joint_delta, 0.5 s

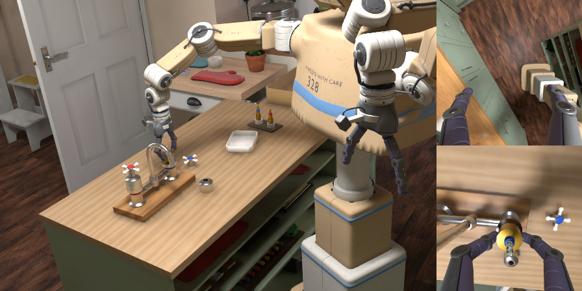R joints 92 52 -126 62 -59 17 -106, 406 -530 125, 0 0 -100, -86 -50 0, 34, tips 0 -25 145, 0 26 146. L joints -22 146 23 81 -84 51 -162, 367 455 483, 2 0 -100, 0 -100 0, 126, tips 0 75 146, 0 -74 147. Torso joints 665. Base. Camera 1003 1102 1015, -39 -80 -45, -87 49 -10

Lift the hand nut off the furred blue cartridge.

R526496459517516514085485t500537480i500447466 L500499501501500499501500 B500500500
